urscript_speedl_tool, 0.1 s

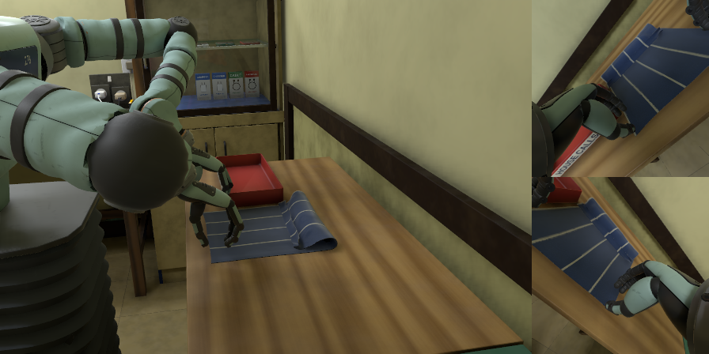R -96 357 728, 0 100 0, 99 0 15, 25, tips 13 21 104, 18 58 105, 3 58 105. L -123 357 913, 1 100 0, -99 1 -16, 25, tips 13 -21 105, 18 -58 105, 3 -58 105. Base. Camera 1191, -1 32 95, 100 3 0

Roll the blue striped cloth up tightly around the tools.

speedl(in_tool([-0.001, 0.006, 0.033, 0.00, 0.00, 0.00]), a=5) # right
rq_move(174) # right
set_thumb([0.000, 0.000, 0.000]) # right
set_index([0.000, 0.000, 0.000]) # right
set_middle([0.000, 0.000, 0.000]) # right
speedl(in_tool([0.000, 0.010, 0.032, 0.00, 0.00, 0.00]), a=5) # left
rq_move(175) # left
set_thumb([0.000, 0.000, 0.000]) # left
set_index([0.000, 0.000, 0.000]) # left
set_middle([0.000, 0.000, 0.000]) # left
set_base([0.000, 0.000, 0.00])
